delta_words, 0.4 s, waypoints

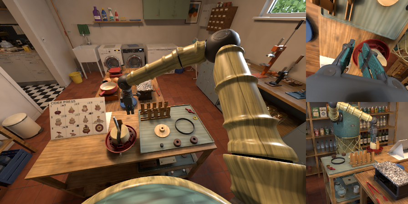R -165 530 532, -1 100 0, 15 1 -99, 23. Base. Head -8 40. Camera 742, 0 64 77, 100 0 0

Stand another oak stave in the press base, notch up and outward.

R right 133 down 17 away 93 tipaway 0 open 5 B500500500 E501500
